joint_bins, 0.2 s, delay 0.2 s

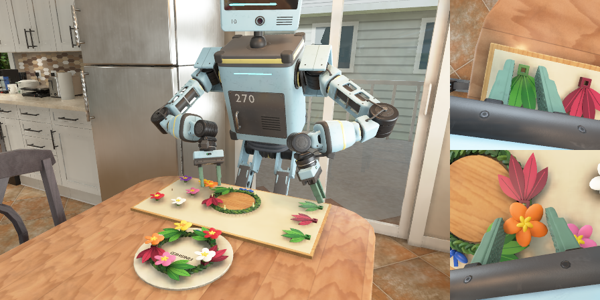R joints 70 26 -73 106 -144 72 36, 481 -28 804, 37 29 -88, 61 -79 0, 52. L joints 68 55 -73 114 -134 103 147, 390 357 787, -1 43 -90, 100 0 -1, 28. Torso joints 444. Base. Camera 1418 502 1264, -85 -43 -29, -45 90 -1

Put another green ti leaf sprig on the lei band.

130 123 127 120 130 127 124 98 126 126 127 124 125 124 128 65 128 128 128 128
